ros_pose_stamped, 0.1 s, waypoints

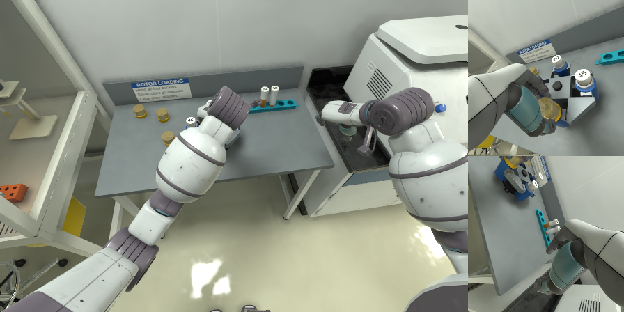R 591 -361 966, 27 -32 -91, 77 64 0, 42, tips 21 16 153, 21 100 155, 8 55 93. L 644 33 910, 1 0 -100, -81 -58 -1, 48, tips 21 -21 153, 34 -89 155, 9 -90 154. Base. Camera 143 -5 1499, 56 -4 -83, -6 -100 0
right_pose: {position: {x: 0.5914, y: -0.3614, z: 0.9663}, orientation: {x: 0.414, y: 0.884, z: -0.091, w: 0.198}}
right_gripper: {position: 0.0416}
right_thumb: {thumb_x: 0.0214, thumb_y: 0.0156, thumb_z: 0.1532}
right_index: {index_x: 0.0211, index_y: 0.1004, index_z: 0.1548}
right_middle: {middle_x: 0.0083, middle_y: 0.0547, middle_z: 0.0927}
left_pose: {position: {x: 0.6441, y: 0.0326, z: 0.9099}, orientation: {x: -0.890, y: 0.457, z: -0.007, w: 0.002}}
left_gripper: {position: 0.0479}
left_thumb: {thumb_x: 0.0211, thumb_y: -0.0214, thumb_z: 0.1531}
left_index: {index_x: 0.0338, index_y: -0.0891, index_z: 0.1547}
left_middle: {middle_x: 0.0094, middle_y: -0.0902, middle_z: 0.1545}
base: {forward: 0.0000, left: 0.0000, turn_left: 0.000}

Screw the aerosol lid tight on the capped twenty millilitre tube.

right_pose: {position: {x: 0.5915, y: -0.3606, z: 0.9658}, orientation: {x: 0.409, y: 0.886, z: -0.088, w: 0.198}}
right_gripper: {position: 0.0419}
right_thumb: {thumb_x: 0.0216, thumb_y: 0.0153, thumb_z: 0.1532}
right_index: {index_x: 0.0211, index_y: 0.1006, index_z: 0.1548}
right_middle: {middle_x: 0.0081, middle_y: 0.0542, middle_z: 0.0922}
left_pose: {position: {x: 0.6442, y: 0.0324, z: 0.9099}, orientation: {x: -0.888, y: 0.461, z: -0.006, w: 0.004}}
left_gripper: {position: 0.0457}
left_thumb: {thumb_x: 0.0211, thumb_y: -0.0205, thumb_z: 0.1531}
left_index: {index_x: 0.0338, index_y: -0.0841, index_z: 0.1547}
left_middle: {middle_x: 0.0094, middle_y: -0.0912, middle_z: 0.1545}
base: {forward: 0.0004, left: 0.0003, turn_left: -0.001}
